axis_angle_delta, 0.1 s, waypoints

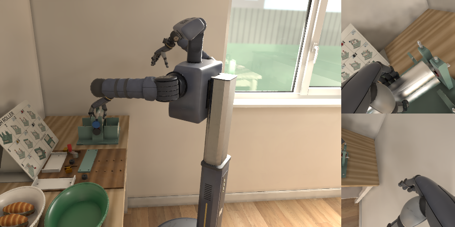R 456 -336 418, 0 0 -100, 100 0 0, 96, tips 15 -12 123, 21 106 124, 4 106 125, -13 107 122, -28 104 102. L 633 71 129, 0 1 -100, -83 -56 0, 43, tips 16 -17 125, 21 -76 125, 4 -76 126, -13 -76 122, -27 -75 109. Base. Camera -498 1188 731, 46 -82 -34, -86 -50 4

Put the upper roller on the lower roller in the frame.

right position: 0.1 0.1 0.1; thumb: 0.0 0.0 0.0
left position: 0.0 0.0 0.0; rotation: 0.17 0.07 0.98 0.5; gripper: 5.8; thumb: -0.1 0.8 0.0; index: 0.0 -0.8 0.0; middle: 0.0 -0.7 0.0; ring: 0.0 -0.6 0.0; little: 0.0 -0.6 0.0
base: 0.0 0.0 0.0
